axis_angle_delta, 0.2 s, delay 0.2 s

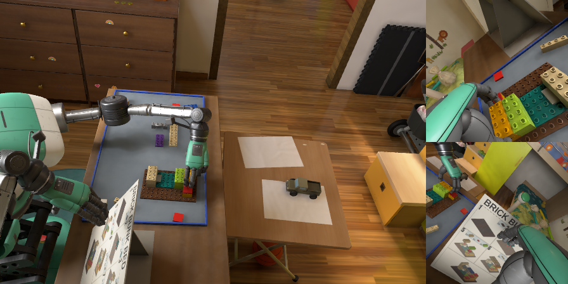R 423 -206 1032, 0 0 -100, 100 0 0, 96, tips 15 -12 123, 21 106 124, 4 106 125, -13 107 122, -28 104 102. L 701 86 833, -5 0 -100, 2 100 -1, 59, tips 15 -9 124, 24 -83 125, 6 -83 125, -10 -43 56, -22 -42 51. Base. Camera 648 -717 1821, 10 70 -71, 99 -3 11

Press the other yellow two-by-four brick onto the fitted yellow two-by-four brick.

right position: 0.0 0.0 0.0
left position: 0.0 0.2 2.1; rotation: 0.64 -0.77 0.06 0.4; gripper: 6.5; thumb: 0.0 0.4 0.0; index: 0.0 -0.3 0.0; middle: 0.0 -0.3 0.0; ring: 0.0 0.1 0.0; little: 0.0 0.0 0.0
base: 0.0 0.0 0.0
